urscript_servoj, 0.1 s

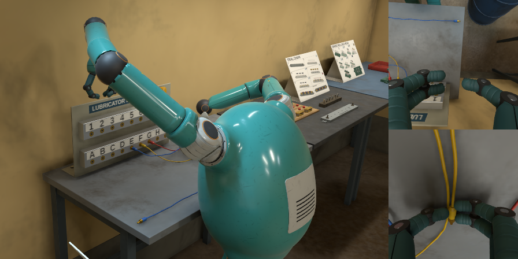R joints 81 74 -85 106 100 -61 -148, 429 -237 2, -5 24 -97, -98 -22 0, 7, tips 0 -15 129, 12 9 129, -12 10 130. L joints 144 69 -112 80 132 -106 -56, 439 268 385, -13 1 -99, 1 100 1, 24, tips 0 22 129, 12 -20 130, -12 -20 130. Torso joints 471. Base. Camera -756 1201 861, 60 -72 -36, -75 -65 5
servoj([1.4131, 1.2928, -1.4770, 1.8558, 1.7470, -1.0570, -2.5796]) # right
rq_move(241) # right
set_thumb([0.000, -0.015, 0.129]) # right
set_index([0.012, 0.009, 0.129]) # right
set_middle([-0.012, 0.010, 0.130]) # right
servoj([2.5201, 1.2051, -1.9491, 1.3950, 2.3055, -1.8434, -0.9777]) # left
rq_move(206) # left
set_thumb([0.000, 0.022, 0.129]) # left
set_index([0.012, -0.020, 0.130]) # left
set_middle([-0.012, -0.020, 0.130]) # left
set_torso([0.471])
set_base([0.000, 0.000, 0.0000])

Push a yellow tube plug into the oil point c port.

servoj([1.4081, 1.2907, -1.4789, 1.8520, 1.7463, -1.0525, -2.5851]) # right
rq_move(255) # right
set_thumb([0.000, -0.010, 0.127]) # right
set_index([0.012, 0.009, 0.130]) # right
set_middle([-0.012, 0.005, 0.129]) # right
servoj([2.5217, 1.2041, -1.9486, 1.3934, 2.3056, -1.8447, -0.9773]) # left
rq_move(207) # left
set_middle([-0.012, -0.019, 0.130]) # left
